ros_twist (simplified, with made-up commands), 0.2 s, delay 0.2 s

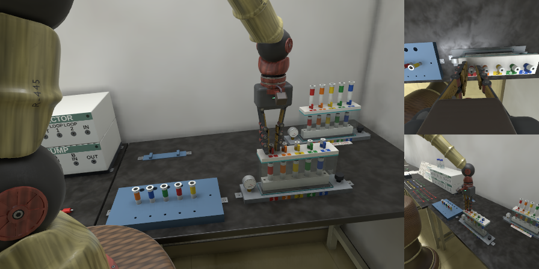R 320 -542 973, 0 0 -100, -30 -95 0, 22. Base. Camera -278 -142 1352, 86 -28 -43, -35 -93 -9

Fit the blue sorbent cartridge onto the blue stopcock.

twist: {linear: {x: -0.001, y: 0.003, z: 0.080}, angular: {x: 0.00, y: 0.00, z: 0.00}}
gripper: {position: 0.022}
cmd_vel: {linear: {x: 0.000, y: 0.000}, angular: {z: 0.00}}
